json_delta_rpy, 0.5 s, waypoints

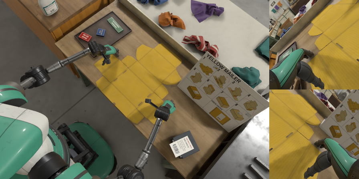R 610 -229 19, -9 0 -100, 99 9 -9, 96, tips 15 -12 123, 21 106 124, 4 106 125, -13 107 122, -28 104 102. L 610 242 20, -10 1 -100, -99 7 10, 96, tips 15 12 123, 21 -106 124, 4 -107 125, -13 -107 122, -28 -104 102. Base. Camera 243 -272 1183, 27 21 -94, 71 -70 5

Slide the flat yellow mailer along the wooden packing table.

{"right": {"position": {"x": -36.0, "y": 0.0, "z": -1.6}, "rotation": {"roll": 0.0, "pitch": 0.9, "yaw": 0.0}, "thumb": {"thumb_x": -0.1, "thumb_y": 0.1, "thumb_z": 0.0}, "middle": {"middle_x": 0.2, "middle_y": 0.3, "middle_z": 0.6}}, "left": {"position": {"x": -35.9, "y": -0.1, "z": -2.5}, "rotation": {"roll": 0.0, "pitch": 0.2, "yaw": 0.0}, "middle": {"middle_x": 0.1, "middle_y": 1.0, "middle_z": 0.3}}, "base": {"forward": 0.0, "left": 0.1, "turn_left": 0.0}}
